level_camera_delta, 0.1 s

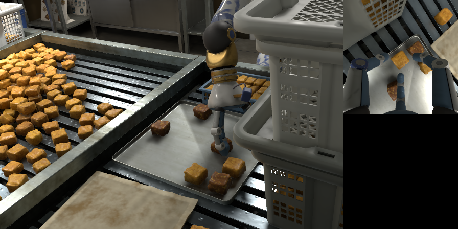R 92 518 701, 5 87 -48, -99 12 11, 60, tips 0 -38 147, 32 19 146, -33 19 147. Base. Camera 590, -5 51 86, 100 10 0

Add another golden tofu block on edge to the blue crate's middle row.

R500504500502500504501t500499500i499500500m500500500 B500500500
